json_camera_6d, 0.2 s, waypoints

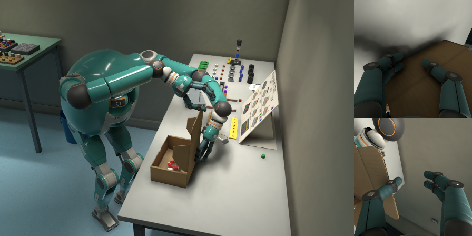R 116 -60 1261, 84 55 5, 47 -67 -57, 45, tips 0 -32 145, 12 30 147, -12 31 147. L 97 173 1418, -42 90 12, -40 -6 -91, 40, tips 0 29 146, 12 -28 147, -12 -28 147. Base. Camera 943, 3 -85 -53
{"right": {"position": [0.116, -0.060, 1.261], "rotation": [0.278, -0.499, 0.821, 0.472, -0.674, -0.569], "gripper": 0.045, "thumb": [0.000, -0.032, 0.145], "index": [0.012, 0.030, 0.147], "middle": [-0.012, 0.031, 0.147]}, "left": {"position": [0.097, 0.173, 1.418], "rotation": [0.813, 0.435, -0.387, -0.402, -0.063, -0.914], "gripper": 0.040, "thumb": [0.000, 0.029, 0.146], "index": [0.012, -0.028, 0.147], "middle": [-0.012, -0.028, 0.147]}, "base": [0.000, 0.000, 0.000]}

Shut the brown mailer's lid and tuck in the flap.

{"right": {"position": [0.116, -0.056, 1.265], "rotation": [0.278, -0.498, 0.821, 0.471, -0.674, -0.568], "gripper": 0.045, "thumb": [0.000, -0.032, 0.145], "index": [0.012, 0.031, 0.147], "middle": [-0.012, 0.031, 0.147]}, "left": {"position": [0.097, 0.173, 1.418], "rotation": [0.813, 0.435, -0.387, -0.402, -0.063, -0.914], "gripper": 0.040, "thumb": [0.000, 0.029, 0.146], "index": [0.012, -0.029, 0.146], "middle": [-0.012, -0.028, 0.147]}, "base": [0.000, 0.000, -0.001]}
